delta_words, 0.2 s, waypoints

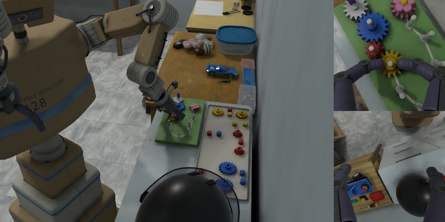R -326 499 546, 0 100 0, 56 0 83, 126, tips 0 -74 146, 0 74 147. L 25 829 1073, 33 85 41, 77 0 -64, 19, tips 0 20 130, 0 -15 130. Base. Camera 856, 0 60 80, 100 0 0

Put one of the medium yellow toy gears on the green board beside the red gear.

R right 0 tipaway 0 L right 2 up 5 near 2 tipaway 0 open 13t500504500i500492500 B500500500
